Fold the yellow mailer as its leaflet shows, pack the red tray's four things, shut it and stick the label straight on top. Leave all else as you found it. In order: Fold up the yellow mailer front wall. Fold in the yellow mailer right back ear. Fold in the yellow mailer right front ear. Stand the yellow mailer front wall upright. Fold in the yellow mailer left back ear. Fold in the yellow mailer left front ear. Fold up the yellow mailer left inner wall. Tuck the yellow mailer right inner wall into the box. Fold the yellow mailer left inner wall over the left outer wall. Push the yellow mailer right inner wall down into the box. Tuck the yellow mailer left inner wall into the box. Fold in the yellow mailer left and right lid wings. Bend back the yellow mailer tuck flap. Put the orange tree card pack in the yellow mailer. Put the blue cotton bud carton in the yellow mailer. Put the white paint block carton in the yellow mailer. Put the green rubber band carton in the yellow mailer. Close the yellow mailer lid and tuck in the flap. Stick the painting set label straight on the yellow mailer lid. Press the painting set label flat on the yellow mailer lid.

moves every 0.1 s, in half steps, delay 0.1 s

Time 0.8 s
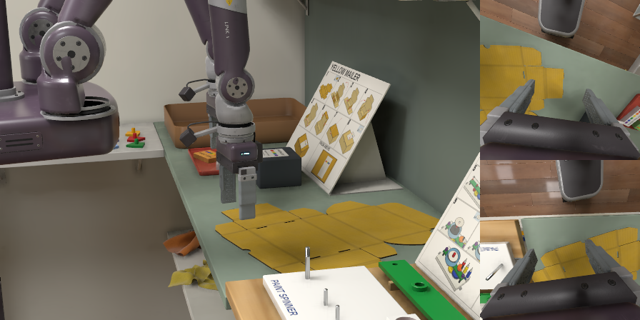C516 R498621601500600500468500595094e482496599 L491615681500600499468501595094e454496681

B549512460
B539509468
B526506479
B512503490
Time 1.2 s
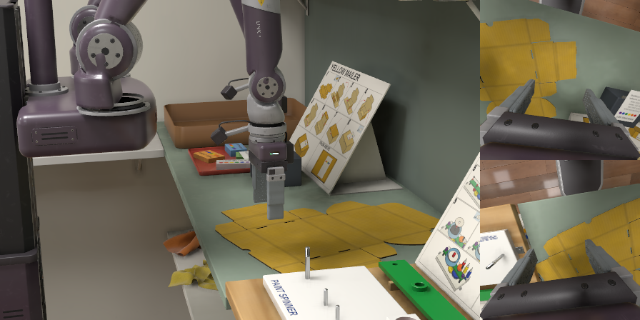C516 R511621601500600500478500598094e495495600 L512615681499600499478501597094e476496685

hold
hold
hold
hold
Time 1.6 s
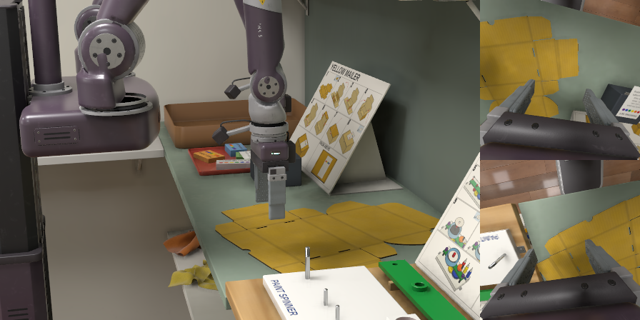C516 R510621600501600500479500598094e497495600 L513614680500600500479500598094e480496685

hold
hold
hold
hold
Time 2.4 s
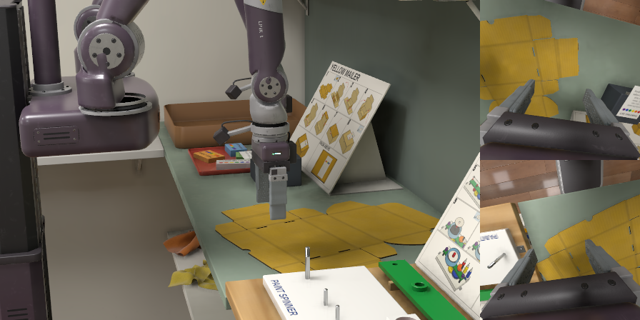C516 R511621600501600500479500598094e497495601 L514615680500600500479500598094e480496686

R499528502e500530500 L497528500e500530500
R497542500e503544500 L497542500e503544500
R497548500e506550499 L497550500e506550499
R497548500e506550499 L499548502e504550501
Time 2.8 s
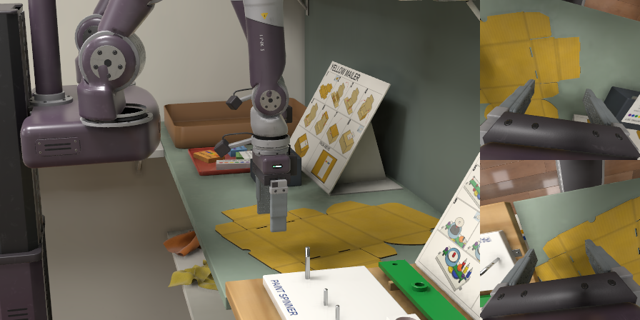C516 R511628600500600500479500598094e497501601 L514622680500600500479500598094e480502686

R497546500e503548500 L499546502e502546501
R497542500e500544500 L497542500e500544500
R499540502e499542502 L497540500e500544500
R499542502e500544500 L497540500e500544500
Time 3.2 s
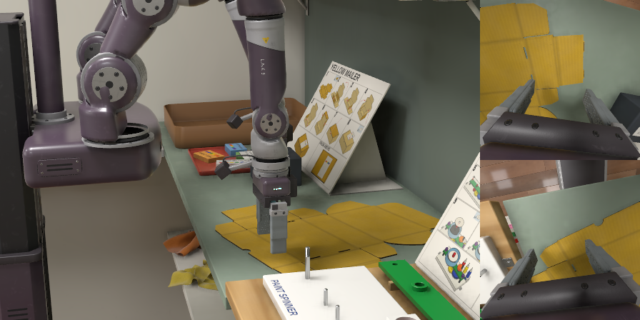C516 R511638600500600500479500598094e498511600 L514632680500600500479500598094e481512686

R499540502e500544500 L499540502e500544500
R497530500e493534499 L497532500e496538502
R497516500e492520501 L497516500e494522501
L497504500
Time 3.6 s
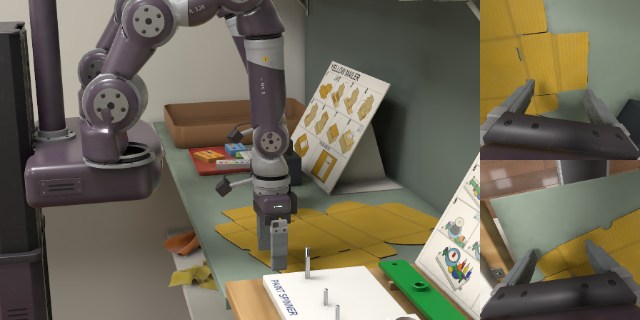C516 R511646601500600500479500598094e497520601 L514639680500600500479500598094e480520686

hold
hold
L499500502
hold
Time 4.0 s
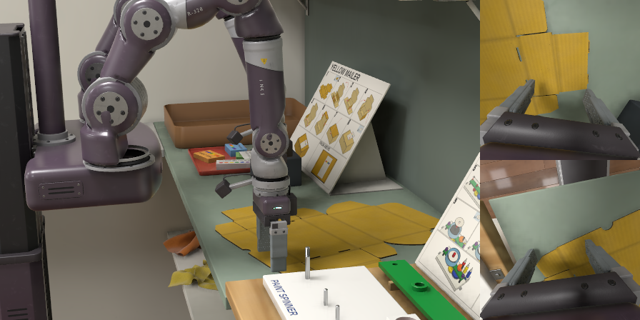C516 R511646600500600500479500598094e497520601 L514640680500600500479500598094e480521686

R492496506500474500500 L516500487500524500500
R482494516500436500483 L541502469500556500497
R478494521500412500500 L557504456500576500500
R477494522500406500481e490494518 L561504454500582500497
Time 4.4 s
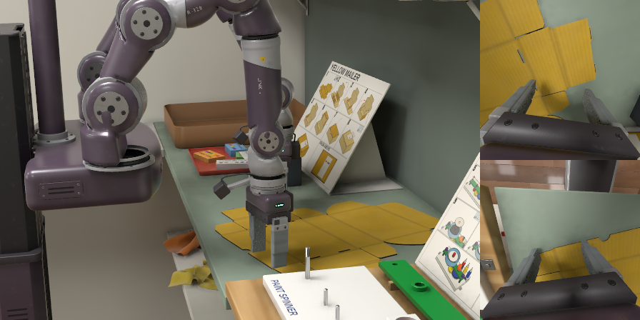C516 R509645602500600500452500588077e496520602 L519640676499600500504500600091e482523684

R478492524500408500500e479494516 L561504454500582500500e513520484
R475492524502408501483e473496517 L561504454498580499496e513518487
R475492524502406501500e476496517 L561504454501580498500e516518487
R475494524500408500482 L561506454501580498497
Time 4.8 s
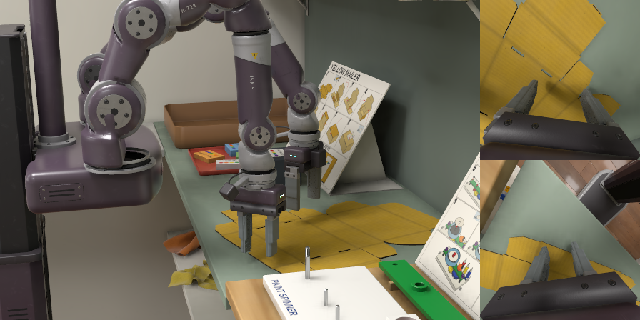C516 R504644607500600500407500537043e492518606 L532641666500600499560501580084e487530678

R477494522500408500500e476496517 L549518462500566500500e515530484
R477494522502408501484e476496517 L533536475500544500500
R478506521502420501500 L517538488500522500500
R482526516500440500492 L505530497
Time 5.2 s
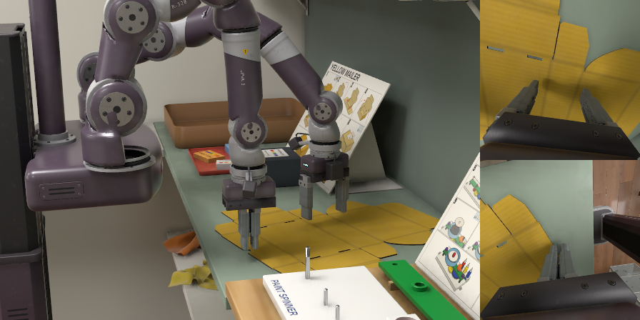C516 R500643612500600500404500472008e488517609 L541646659499600501587501549081e493539674

R490532510500464500500 L500518500
R495526503 L496518502
R497520500 L497512500500500497500
R497518500
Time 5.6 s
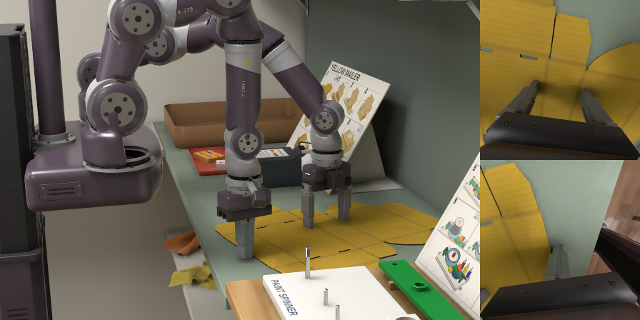C516 R498649613500600500412500452000e490522612 L542649658500600500588500548081e494544673

R502512501
hold
hold
R510508503 L497516503
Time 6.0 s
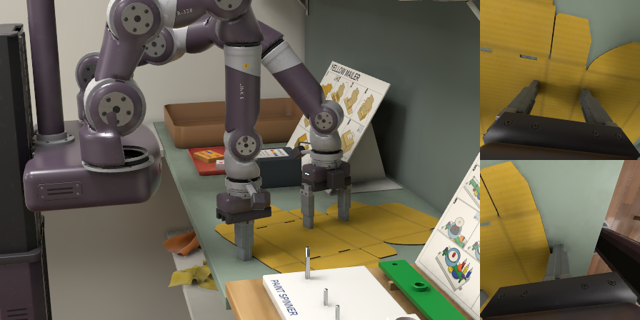C516 R498650613500600500412500452000e491524612 L542649658500600500588500548081e494544673

R521504506 L496520502
R524504509 L496522502
R513502506
R507492504
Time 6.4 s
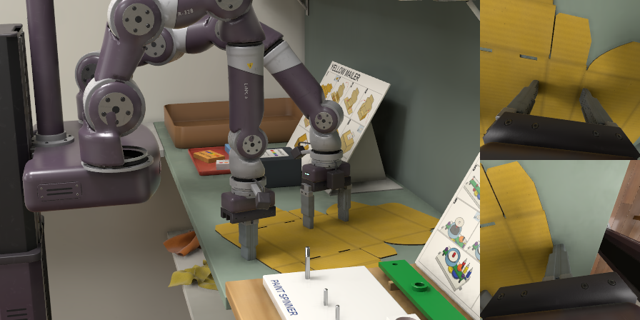C516 R500650614499600500412499452000e492524612 L542650658500600499588500548081e494544673

R506480502e500480500 Le503514497
R512462504
R520452511
R529450516
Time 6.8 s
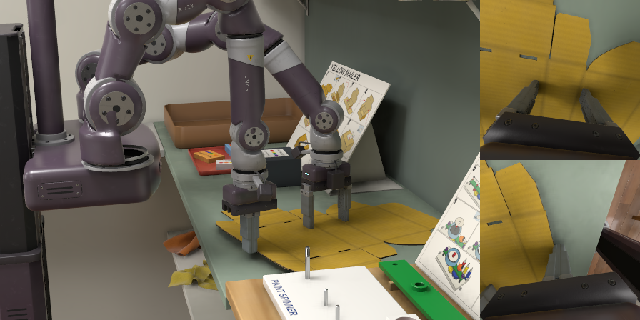C516 R501645614499600500412499452000e491520612 L542650658500600499588501548081e494544673

R540452520
R551460526
R556472530
R562490532
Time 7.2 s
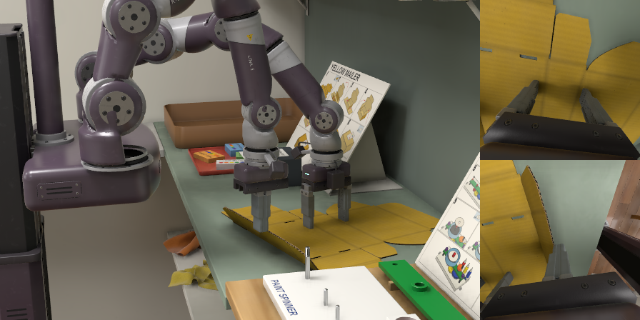C516 R507636618498600499412498452000e486514612 L542650658500600499588500548081e494545673

R565508535
R562530532
R549538525
R531530515
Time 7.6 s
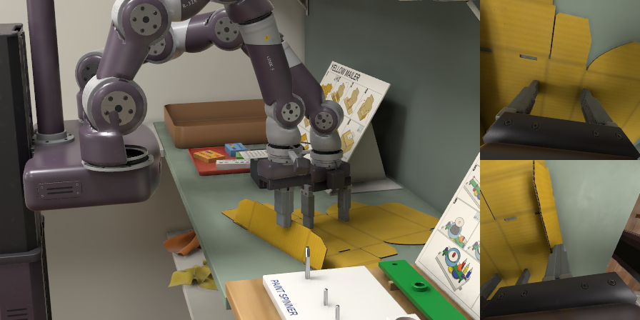C516 R519638624499600500412499452000e491517616 L542650658500600499588500548081e494544673

R515510504
R498468477
R499434453
R546438450501506498500
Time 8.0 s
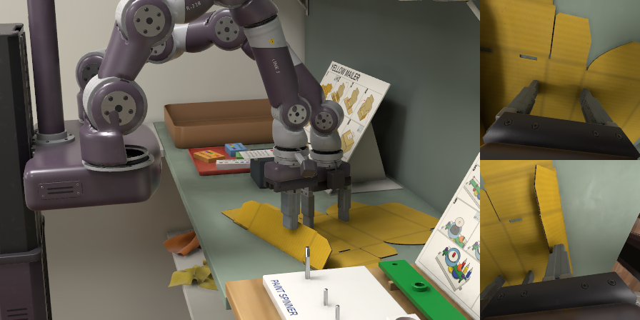C516 R521636623500600500412500452000e493518616 L542650658500600499588500548081e494544673

R596468462500516500500
R607500473499546502500
R593518481497576500500
R582526482498594499500
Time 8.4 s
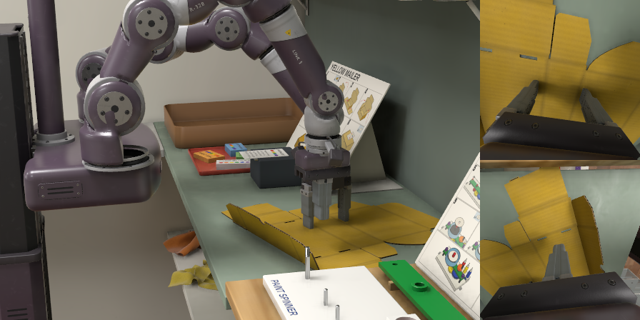C516 R538631615499600501404499472000e495518609 L542650658500600499588500548081e494544673

R579528482498598499500
R578528484498598499500
R578528484498596499500
R578528484498598499500
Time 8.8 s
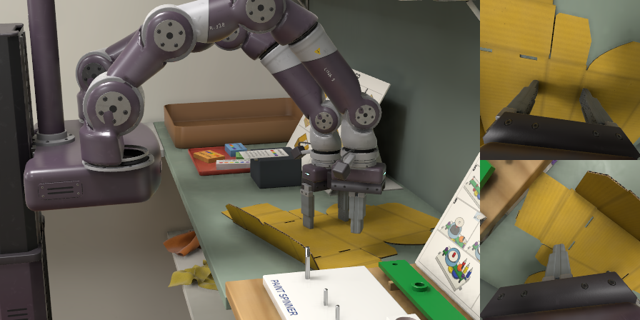C516 R554637612499600500408499540000e506529608 L542650658500600499588500548081e494544673

R576530482498596499500
R558542486498574499500
R539552490500548497500
R518546497500526497500
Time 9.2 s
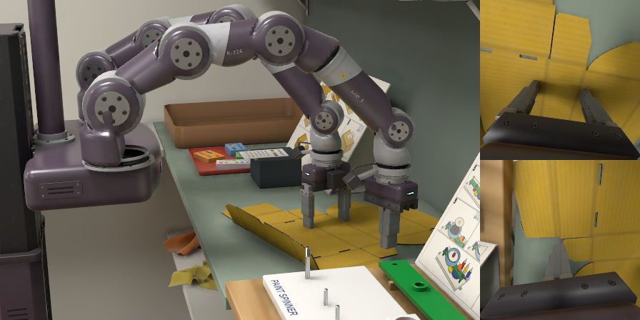C516 R568645609499600500445499584000e514543606 L542650658500600499588500548081e494544673

R507530498
R502514501
R500508500
hold
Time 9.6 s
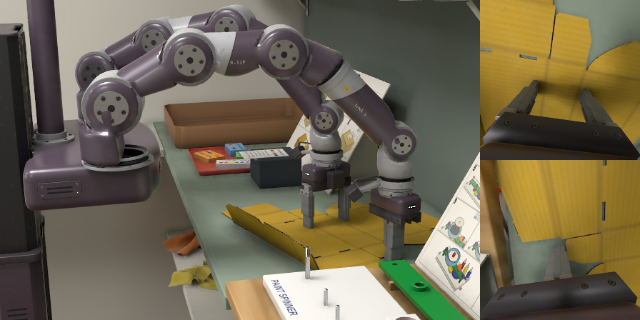C516 R569650609500600500452500588000e516549605 L542650658500600499588500548081e494544673

hold
R496506507
R491504514
R490504515
R494502511
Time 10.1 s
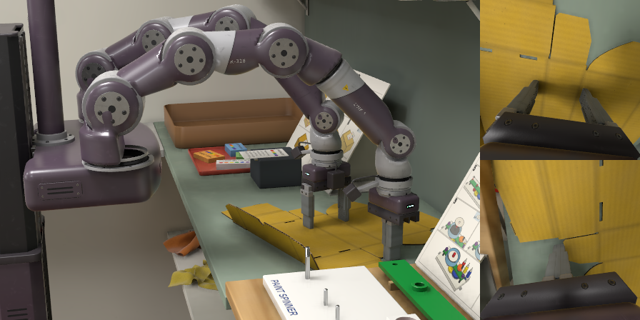C516 R569650610501600500452501588000e516548606 L542650658500600500588500548081e494544673

R495492509
R494480511
R491464514
R488454521
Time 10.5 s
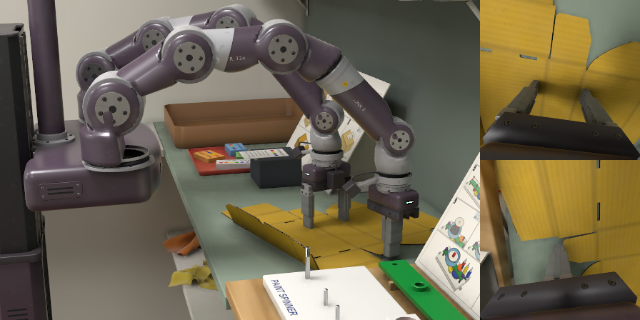C516 R569647610501600499452501588000e515547607 L542650658500600500588500548081e494544673

R484454529
R480460538
R476470545506500505500
R472480550512500507500
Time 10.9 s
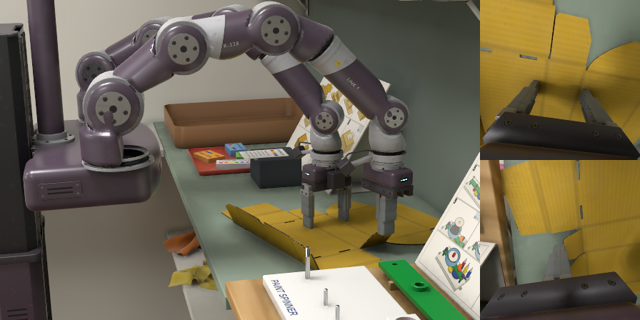C516 R566637615501600499452501588000e512539609 L542650658500600500588500548081e494544673

R469496554515500510500
R468506559518500510500
R468526559516500508500
R470540553514500509500
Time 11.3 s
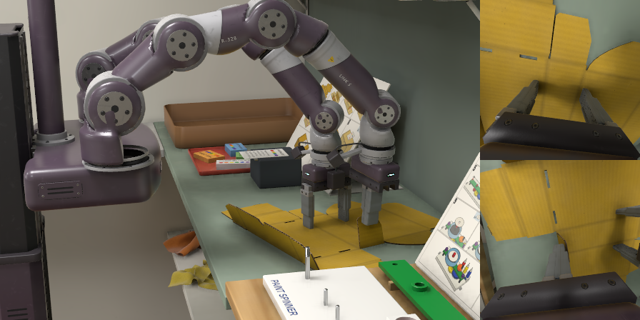C516 R560637627495599510452489587000e511536612 L542650658500600499588500548081e494544673

R475548544
R482548535
R489532520503500500500
R492510504503498500500
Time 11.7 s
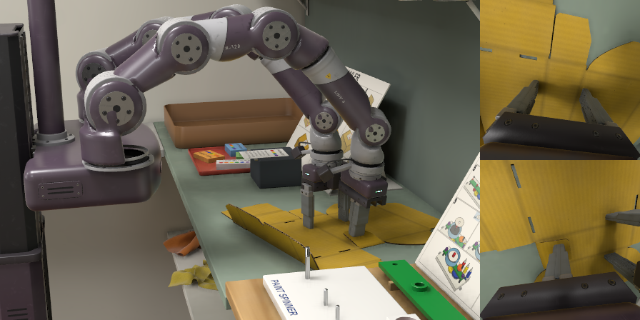C516 R555647635491599514452483586000e512542616 L542650658500600499588500548081e494544673

R474486479501492498500
R450470457500480497500
R442470432498454490500
R446484415494430488500
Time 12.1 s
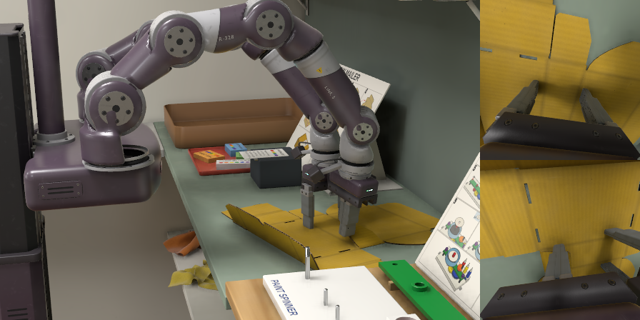C516 R548644629493599514443484581000e509537614 L542650658500600499588501548081e494544673

R462496404493416487500
R479502405492414488500
R489504403492414491500
R490506402492412491500
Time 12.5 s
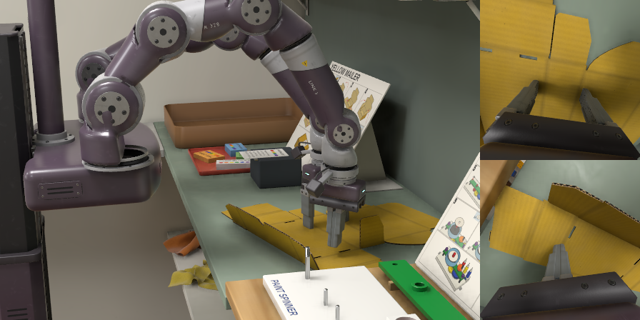C516 R541643610496600507407494536000e504530605 L542650658500600499588500548081e494544673

R491508400494412492500
R486510403492414494500
R467510429494422495500
R450512457497432497500
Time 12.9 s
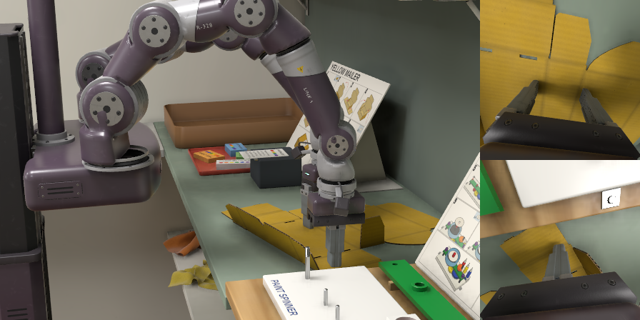C516 R539645590499600501403500475000e503529595 L542650658500600500588500548081e494544673

R460508480498458499500
R485504493498484499500
R498500499
R503500500499500502500
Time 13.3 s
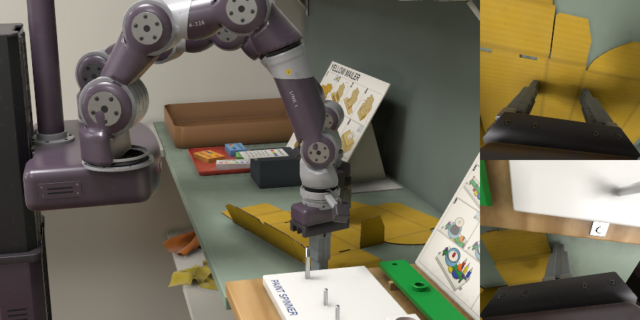C516 R532647586501600500413501452000e501528591 L542650658500600499588500548081e494544673

hold
hold
R494498511
R491498521
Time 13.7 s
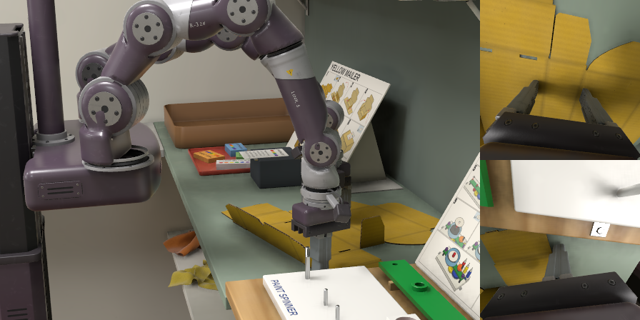C516 R532647586500600500412500452000e501528591 L542650658500600500588500548081e494544673

R501492524
R514488527
R525482539
R528478554
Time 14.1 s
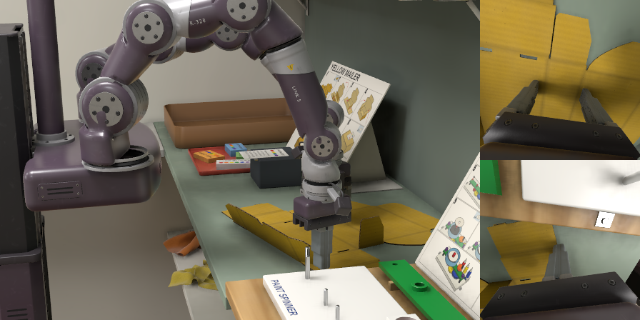C516 R534645591500600500412500452000e500527594 L542650658500600500588500547081e494544673

R518478569
R506482578
R487488570
R469494557 L497522503
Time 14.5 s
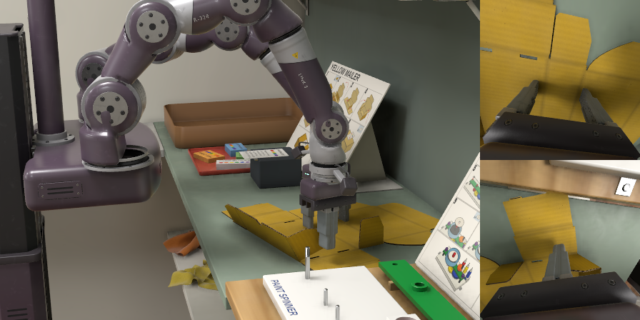C516 R537640605500600500412500452000e500525602 L542650658500600499588500547081e494544673

R457506550
R452518546
R448526532
R448526517
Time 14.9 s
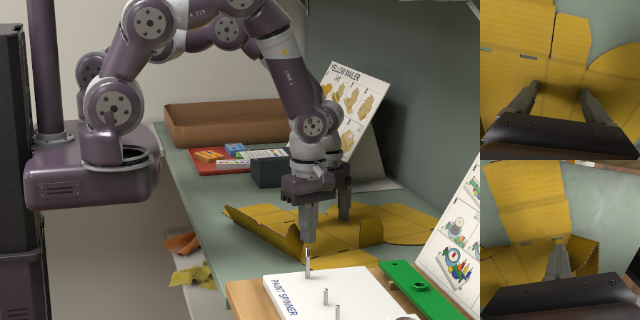C516 R528642615500600500412500452000e497523609 L542650658500600499588500547081e494545673

R464518507
R488506506
R525488523
R555468537
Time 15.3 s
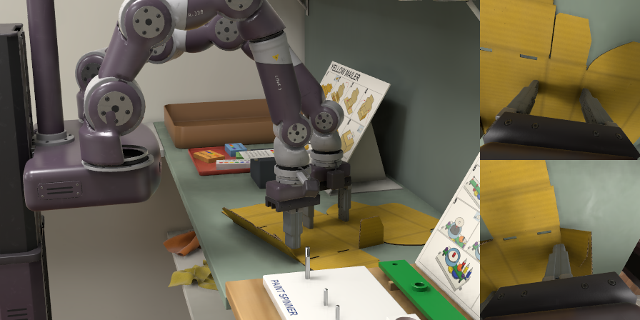C516 R522645616500600500412500452000e496524611 L542650658500600500588500547081e494544673

R542434521
R504414493500500500529
R452432464
R421468451500500500540
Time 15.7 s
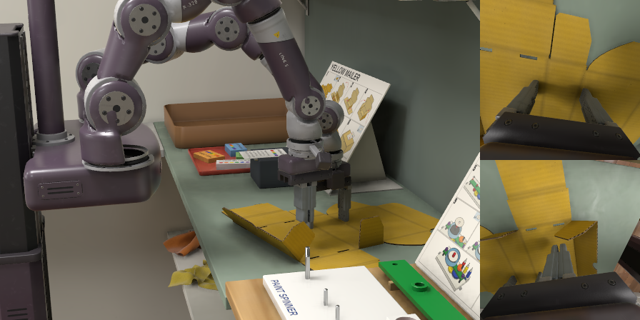C516 R527631619501600500412500452019e492517612 L542650658500600499588501547081e494544673

R429500458500500500520
R455524473499500502510
R479558488
R496578499
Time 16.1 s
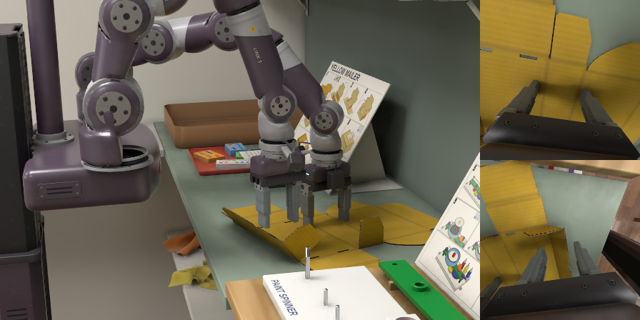C516 R514633611501600500412501452054e485512607 L542650658500600499588500547081e494545673

R518552510
R533512517
R535484518
R526480516500500500460
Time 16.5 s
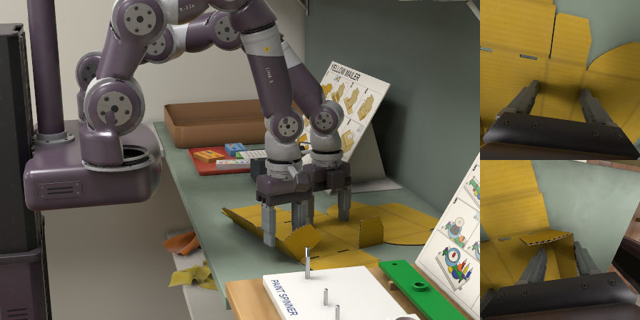C516 R518641613500600500412500452054e492520609 L542650658500600499588500547081e494544673

R515486510500500500460
R509496505501500498460
R504500501501500498486
hold
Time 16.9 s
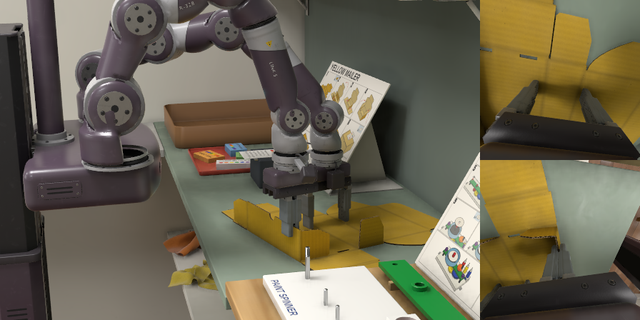C516 R521638615500600500412500452003e492518610 L542650658500600499588500547081e494544673

hold
hold
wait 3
L495496509500492500500
R500500503 L495474519501482498496
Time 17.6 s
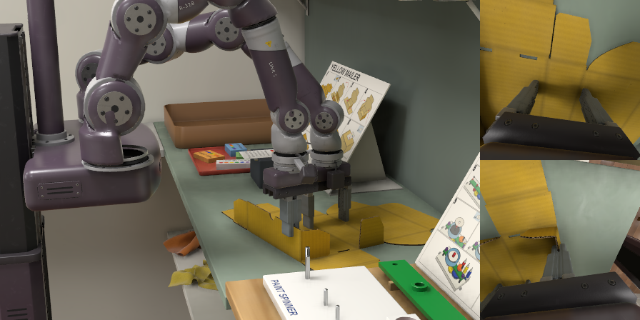C516 R521638615501600500412501452003e492518610 L542649658500600499588501547081e494544673

R490500515500508500500 L493468543501458498500
R477500528500516500500 L487478567501436498482
R469500534500520500500 L484490580500424500500
R471500536499520502500 L484492583500422500482
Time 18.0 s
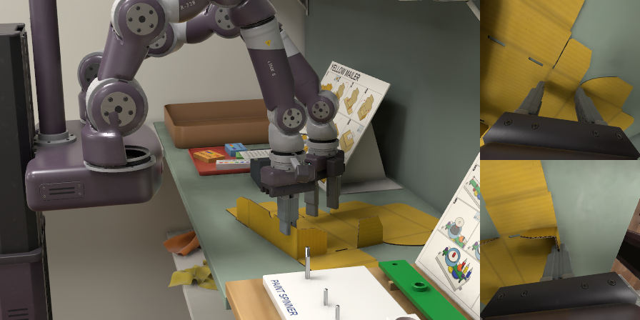C516 R519638618501600500409501459003e490518611 L540645668500600500567500574059e493538678

R475500534499520502500 L486494581500422500500
R473500533500520500500 L486492581500422500482
R473500533500518500500 L487494580502422501500
R475502531499518502500 L487496577502426501485
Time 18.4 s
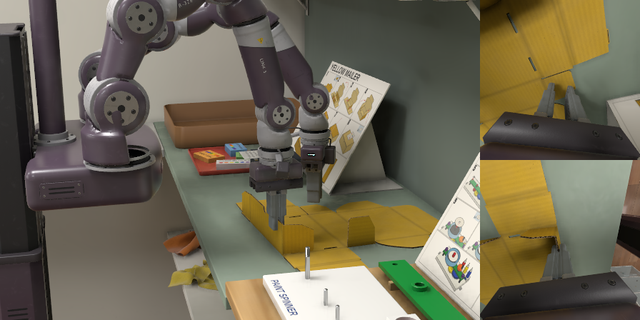C516 R514638625501600500404501473003e488517616 L538644685500600499516501599023e492534688

R484506520 L489516558500446500500
R492510506500504500500 L493534533501468498494
L497538513503486500500
L499530502
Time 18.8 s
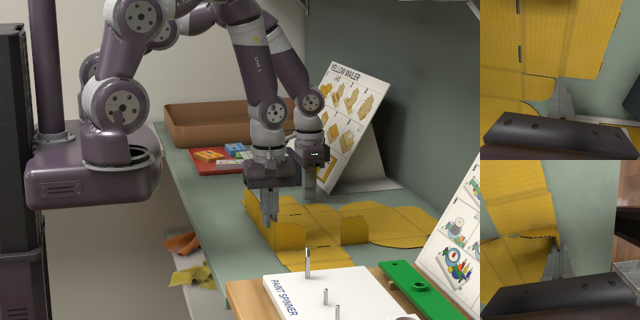C516 R511638629501600500402501479003e486517619 L536648696500600500481500598000e493535696

R498510499500500503500 L498516499500500500500
L498506499
hold
hold
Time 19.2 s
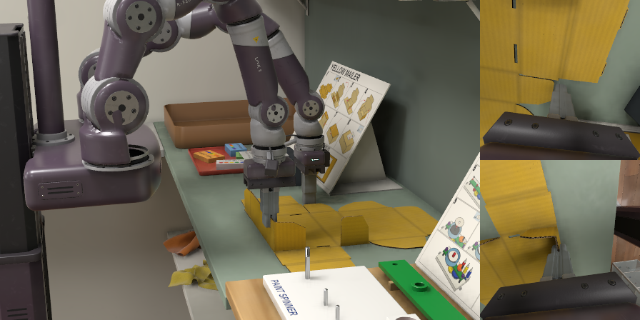C516 R511638629500600500402500479003e487517619 L536650696500600500480500598000e494538696

L502506491500500500500
L503504484500498500500
L504504483
L503502487
L502494488
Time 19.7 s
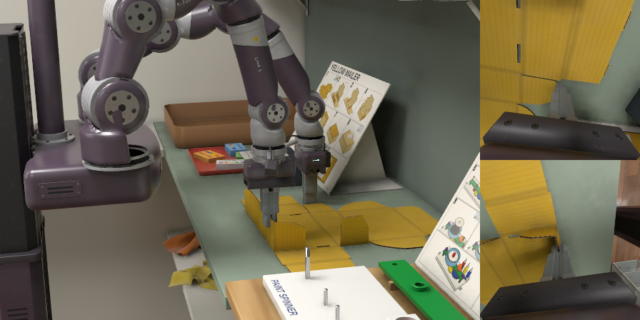C516 R511639629500600500402500479003e487517619 L537650695500600500479500598000e494538695

L502482488
L501464486
L499452479
L501452470
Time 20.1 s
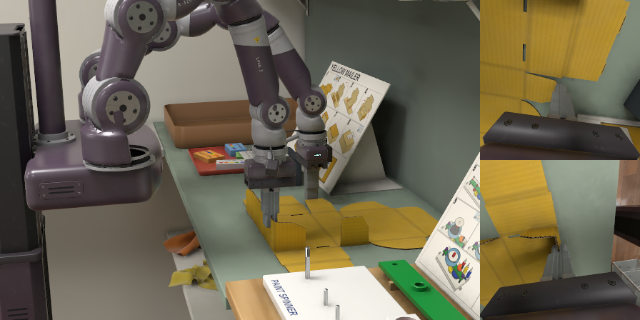C516 R511639629500600500402500480003e487517619 L538646694500600501479500598000e493536694

L503458461
R498510499 L505468453493500499500
L509480445487500497500
L512496438483502496500
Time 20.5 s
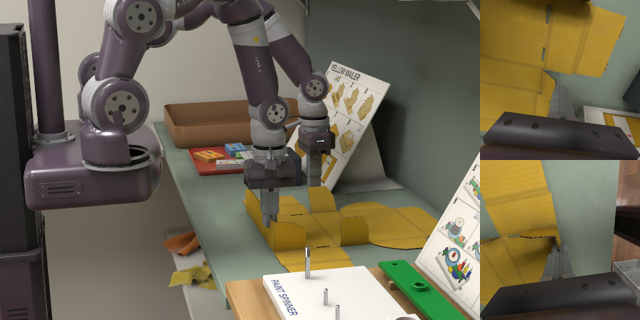C516 R511639629500600500402500480003e487517619 L538637686501600498479502598000e490530691

L515506435480502496500
L512524435481500498500
L511540439484500497500
L509550451
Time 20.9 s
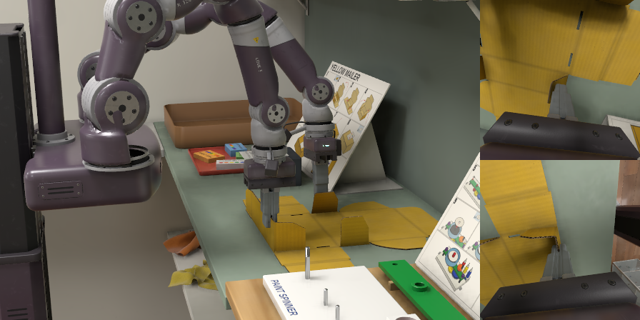C516 R511639629500600500402500480003e487517619 L541640673502599486479514597000e491533687

L508548462
L505530478
L495510491498502499500
L464486497500508497500
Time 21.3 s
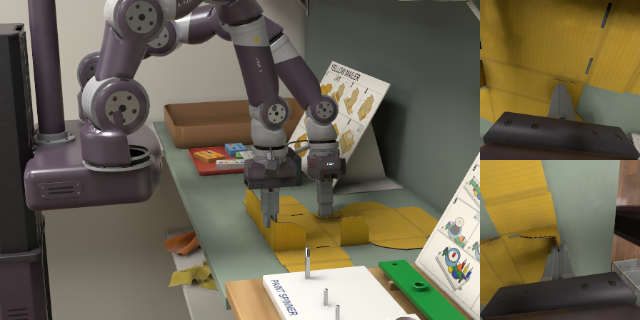C516 R511639629500600500402500480003e487517619 L543648667503599484479517596000e494540684

L430472500503520497500
L409470514507546495500
L401484530512572494500
L410496548514586496500
